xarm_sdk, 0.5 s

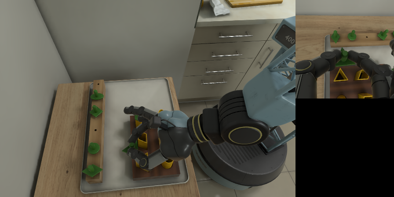R 787 52 213, 68 -35 -64, -42 -91 6, 8, tips 0 -17 175, 30 96 176, 0 14 177, -30 94 176. Camera 844 246 709, -25 -53 -81, -92 40 2
arm.set_servo_cartesian([786.6, 52.0, 212.8, 175.1, -50.1, -20.9])
arm.set_gripper_position(44)
arm.move_thumb(0.0, -17.3, 174.6)
arm.move_index(30.3, 96.0, 176.2)
arm.move_middle(0.0, 14.0, 177.1)
arm.move_ring(-30.3, 94.4, 175.8)

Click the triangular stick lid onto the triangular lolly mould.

arm.set_servo_cartesian([756.8, 68.4, 159.1, 175.4, -50.7, -24.0])
arm.set_gripper_position(0)
arm.move_thumb(0.0, 0.6, 166.5)
arm.move_index(30.3, 95.9, 176.3)
arm.move_middle(0.0, -15.0, 162.1)
